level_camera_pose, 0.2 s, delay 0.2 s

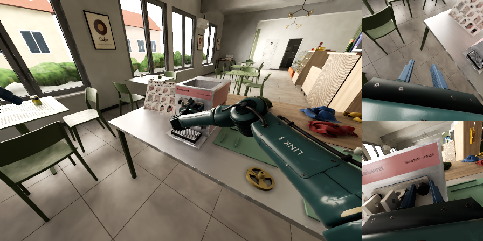R 100 280 641, 56 -1 83, 83 4 -56, 34. L -471 115 303, -13 77 63, 98 0 20, 43. Base. Camera 527, 0 50 86, 100 0 0
R525570410556499583583504444034 L382529326487577563598500520043 B500500500

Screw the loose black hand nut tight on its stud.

R525570410556500583551421466034
